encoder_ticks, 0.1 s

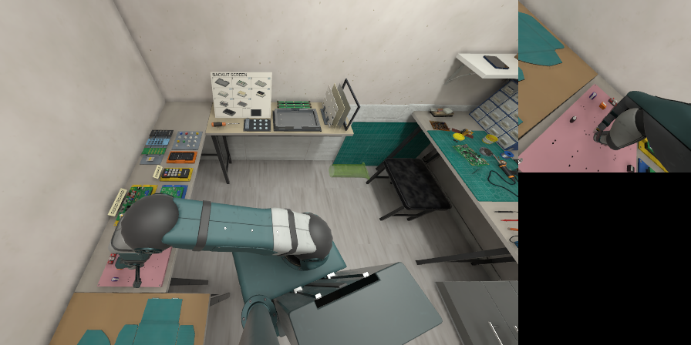R joints -73 57 95 -9 3, 227 598 879, -3 1 -100, 33 94 0, 0, tips 15 38 125, 16 57 126, 7 44 68. Torso joints 745. Base. Camera 6 151 1684, 51 -18 -84, -32 -95 0
1220,2698,3124,1950,2079,0,15,38,125,16,57,126,7,44,68,745,0,0,2048

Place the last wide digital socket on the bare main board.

1228,2652,3228,1893,2081,0,15,45,123,17,52,124,7,44,68,745,0,0,2048
